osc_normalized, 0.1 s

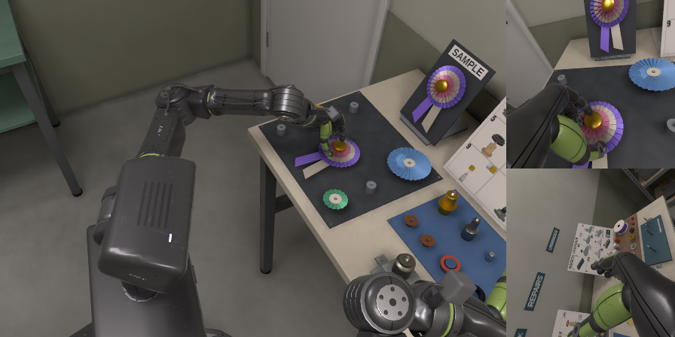R 510 -244 420, 95 31 -5, 28 -91 -31, 96, tips 15 -12 123, 21 106 124, 4 106 125, -13 107 122, -28 104 102. L 521 362 57, 24 -28 -93, -78 -62 -2, 29, tips 15 -16 124, 15 -77 125, 6 -43 74, -10 -41 65, -22 -39 59. Base. Camera 100 -394 965, 17 62 -77, 96 -27 -1

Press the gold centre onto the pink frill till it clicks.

[0.000, 0.000, 0.000, 0.000, 0.000, 0.000, -1.00, 0.000, 0.000, 0.000, 0.000, 0.000, 0.000, 0.000, 0.000, 0.000, 0.000, 0.000, 0.000, 0.000, 0.000, 0.000, -0.009, -0.008, -0.015, 0.000, 0.000, 0.000, 0.39, 0.000, 0.000, 0.000, 0.000, 0.000, 0.000, 0.000, 0.000, 0.000, 0.000, 0.000, 0.000, 0.000, 0.000, 0.000, 0.000, 0.000, 0.000]
